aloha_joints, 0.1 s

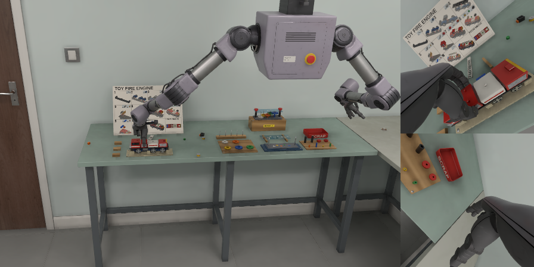R joints -26 41 110 0 -66 6, 321 -550 192, -23 -61 -76, 95 2 -30, 96, tips 15 -12 123, 26 105 124, 5 106 125, -16 106 122, -40 102 103. L joints -9 48 64 81 -32 -40, 347 637 69, 0 0 -100, -100 0 0, 43, tips 15 -16 124, 23 -74 125, 5 -74 124, -12 -43 57, -28 -40 51. Torso joints 646. Base. Camera -1591 606 934, 91 -13 -39, -13 -99 2
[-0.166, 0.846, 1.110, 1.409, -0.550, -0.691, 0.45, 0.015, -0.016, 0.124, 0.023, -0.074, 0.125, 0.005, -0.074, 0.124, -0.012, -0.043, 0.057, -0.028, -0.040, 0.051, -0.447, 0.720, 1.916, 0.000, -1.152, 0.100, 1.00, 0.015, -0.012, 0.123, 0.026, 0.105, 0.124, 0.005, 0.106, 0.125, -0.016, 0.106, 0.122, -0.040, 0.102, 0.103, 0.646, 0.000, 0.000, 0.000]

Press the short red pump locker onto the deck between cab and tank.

[-0.144, 0.819, 1.069, 1.418, -0.550, -0.737, 0.29, 0.020, -0.066, 0.104, 0.021, -0.050, 0.118, 0.005, -0.052, 0.116, -0.012, -0.043, 0.056, -0.028, -0.040, 0.052, -0.452, 0.730, 1.918, 0.005, -1.151, 0.107, 1.00, 0.015, -0.012, 0.123, 0.026, 0.105, 0.124, 0.005, 0.106, 0.125, -0.016, 0.106, 0.122, -0.040, 0.102, 0.103, 0.645, 0.000, 0.000, 0.000]
